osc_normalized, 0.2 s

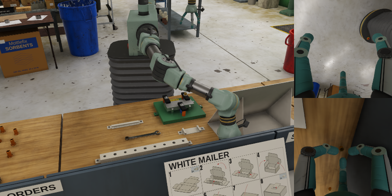R 373 -776 38, 14 -24 -96, -8 -97 23, 25, tips 0 -20 133, 18 12 133, -17 10 133. L 374 479 233, 0 0 -100, 0 -100 0, 142, tips 0 82 147, 71 -41 147, -71 -41 147. Base. Camera 60 -1544 788, -2 86 -52, 100 1 -3

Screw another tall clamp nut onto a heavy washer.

[0.005, 0.021, -0.004, -0.007, 0.025, 0.141, 0.61, 0.000, 0.000, 0.000, 0.000, 0.000, 0.000, 0.000, 0.000, 0.000, 0.003, -0.007, 0.002, 0.004, 0.001, 0.000, -1.00, 0.000, 0.000, 0.000, 0.000, 0.000, 0.000, 0.000, 0.000, 0.000, 0.000, 0.000, 0.000]
